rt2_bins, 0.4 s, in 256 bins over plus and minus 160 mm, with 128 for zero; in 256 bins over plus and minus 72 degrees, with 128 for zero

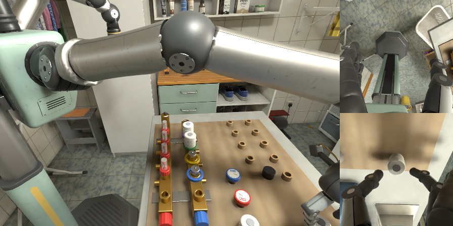R 199 -880 79, 0 0 -100, 67 -74 0, 50, tips 0 -35 145, 23 102 130, 0 33 146, -23 103 129. L 408 -47 239, 0 0 -100, 0 -100 0, 126, tips 0 76 145, 23 -74 147, 0 -74 147, -23 -74 147. Base. Camera -152 -726 482, 70 49 -52, 56 -83 -4

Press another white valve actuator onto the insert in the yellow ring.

0 129 128 108 128 128 128 152 128 128 128 128 128 128 128 128 128 128 128 128 128 128 128 128 128 128 0 128 128 128 128 128 128 128 128 128 128 128 128 128 128 128
